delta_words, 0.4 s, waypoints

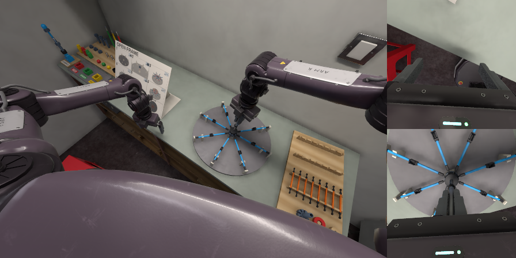R 207 560 373, 0 100 0, 62 0 -78, 9. L -219 656 387, 0 100 0, 96 0 -26, 110. Base. Camera 1485, 0 86 51, 100 0 0

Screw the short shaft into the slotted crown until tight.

R down 4 near 1 cw 53 close 9 L right 0 B500500500
